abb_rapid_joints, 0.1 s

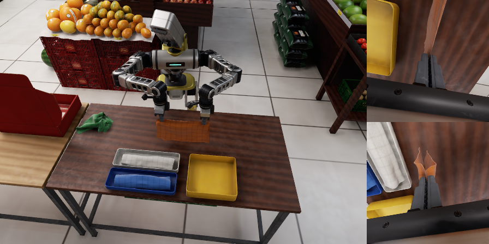R joints 103 19 -86 71 -80 102 -29, 511 -84 212, -1 0 -100, -99 13 1, 2. L joints 103 23 -87 65 -82 102 -54, 542 141 210, -1 0 -100, -99 13 1, 2. Torso joints 338. Base. Camera 1448 -10 1159, -69 3 -72, 4 100 0
T_ROB_R: MoveAbsJ [103.2,18.9,-85.9,71.1,-80.1,102.0,-28.5], vmax, fine, tool0;
T_ROB_R: g_MoveTo 2.3;
T_ROB_L: MoveAbsJ [102.8,22.7,-86.9,64.5,-82.1,102.4,-54.4], vmax, fine, tool0;
T_ROB_L: g_MoveTo 2.3;
Set_torso [337.7];
Set_base [0.0,0.0,0.0];

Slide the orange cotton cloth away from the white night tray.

T_ROB_R: MoveAbsJ [102.9,15.7,-86.2,67.1,-80.9,101.4,-29.5], vmax, fine, tool0;
T_ROB_R: g_MoveTo 1.7;
T_ROB_L: MoveAbsJ [102.6,23.2,-87.3,62.3,-82.9,102.4,-57.2], vmax, fine, tool0;
T_ROB_L: g_MoveTo 1.2;
